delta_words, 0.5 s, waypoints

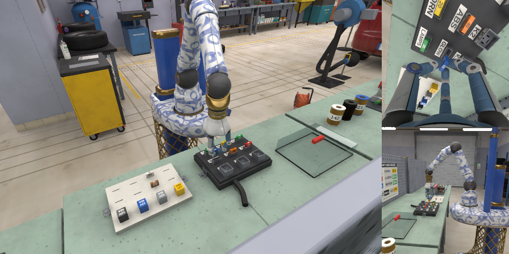R 70 494 582, -1 100 1, 47 1 -88, 12, tips 0 -15 147, 12 7 147, -12 7 147. Base. Camera 1450, -2 56 83, 100 4 0

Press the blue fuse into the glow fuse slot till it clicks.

R right 8 down 5 away 1 tipaway 0 close 3t500503499i501498500m500499500
